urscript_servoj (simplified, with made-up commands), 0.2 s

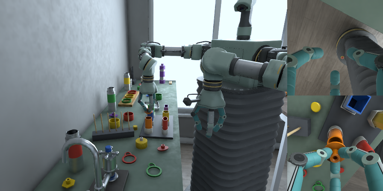R joints 94 36 -100 109 -120 98 77, 470 -153 151, 0 0 -100, -83 56 0, 13, tips 0 -14 146, 13 7 146, -12 7 146. L joints 90 54 -84 121 -126 117 -37, 419 250 210, 0 0 -100, 42 -91 0, 46, tips 0 31 146, 27 -16 146, -27 -16 146. Torso joints 413. Base. Camera 868 748 546, -36 -88 -31, -92 39 -2
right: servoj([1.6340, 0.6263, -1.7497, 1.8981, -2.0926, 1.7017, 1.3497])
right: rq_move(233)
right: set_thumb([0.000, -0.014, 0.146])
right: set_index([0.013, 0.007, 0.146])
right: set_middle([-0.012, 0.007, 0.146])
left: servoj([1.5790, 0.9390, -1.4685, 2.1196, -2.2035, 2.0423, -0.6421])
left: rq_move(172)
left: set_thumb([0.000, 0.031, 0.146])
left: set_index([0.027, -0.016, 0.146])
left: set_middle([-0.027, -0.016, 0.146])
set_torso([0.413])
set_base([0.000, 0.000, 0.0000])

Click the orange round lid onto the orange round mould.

right: servoj([1.5988, 0.6239, -1.7582, 1.8945, -2.1192, 1.6750, 1.3658])
right: rq_move(255)
right: set_thumb([0.000, -0.006, 0.142])
right: set_index([0.004, 0.001, 0.141])
right: set_middle([-0.003, 0.002, 0.142])
left: servoj([1.5789, 0.9394, -1.4684, 2.1205, -2.2034, 2.0424, -0.6417])
